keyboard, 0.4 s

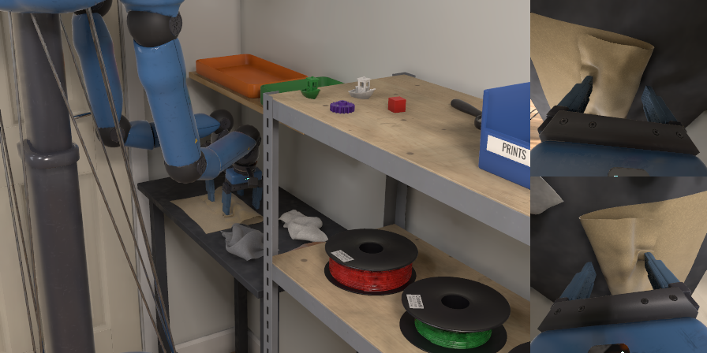R -71 875 2016, -9 99 15, -88 -1 -47, 86. L -120 874 2109, 5 99 -9, 88 0 47, 86. Base. Camera 899, 0 36 93, 100 0 0

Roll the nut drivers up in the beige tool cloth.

R> f6 L> a1 f7
